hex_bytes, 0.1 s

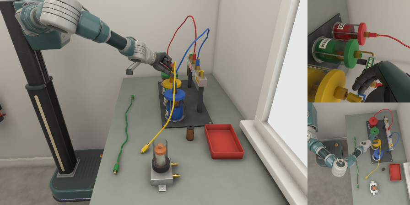R 66 371 935, 77 64 -5, 7 0 100, 23, tips 15 27 124, 23 64 125, 6 65 126, -10 42 58, -22 41 52. Base. Camera 1356, -2 49 87, 100 5 0

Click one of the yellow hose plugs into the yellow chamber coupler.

7FE8057FB7EB856815C93800800800800800800800800800800800800800800800800800800
